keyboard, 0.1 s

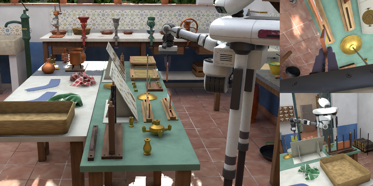R 174 437 2120, 0 100 1, -99 0 11, 7. Base. Camera 690, 0 28 96, 100 -1 0

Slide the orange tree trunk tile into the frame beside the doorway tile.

> a5 r22 s7 e6 x7
